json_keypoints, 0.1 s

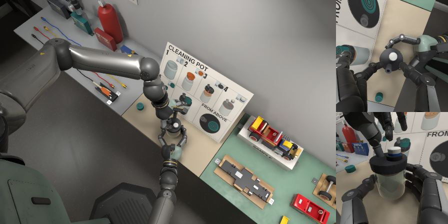R 525 195 41, 62 77 -11, 78 -63 0, 62, tips 0 -44 145, 23 36 146, 0 36 146, -23 36 146. L 524 208 132, 15 -23 -96, -85 -53 0, 33, tips 0 26 145, 23 -92 137, 0 -24 146, -23 -95 136. Camera 346 -81 999, 20 35 -92, 84 -54 -3
{"right": {"points": [449.8, 101.9, 54.3, 493.1, 220.4, 41.3, 556.6, 169.1, 41.5], "thumb": [0.0, -43.6, 144.9], "index": [23.0, 35.7, 146.3], "middle": [0.0, 35.6, 146.3], "ring": [-23.0, 35.6, 146.3]}, "left": {"points": [506.0, 235.4, 247.0, 501.4, 193.7, 131.5, 546.0, 221.8, 131.6], "thumb": [0.0, 26.5, 144.6], "index": [23.0, -91.9, 137.0], "middle": [0.0, -23.9, 146.1], "ring": [-23.0, -94.6, 135.5]}}

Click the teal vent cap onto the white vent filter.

{"right": {"points": [449.8, 102.3, 54.2, 499.0, 216.0, 41.2, 550.7, 174.2, 41.4], "thumb": [0.0, -15.4, 139.0], "index": [23.0, 19.6, 143.5], "middle": [0.0, 19.6, 143.5], "ring": [-23.0, 19.6, 143.5]}, "left": {"points": [485.9, 270.3, 257.2, 478.8, 224.6, 141.4, 532.1, 265.7, 141.5], "thumb": [0.0, 35.5, 144.6], "index": [23.0, -99.9, 131.0], "middle": [0.0, -32.9, 146.1], "ring": [-23.0, -101.6, 129.5]}}
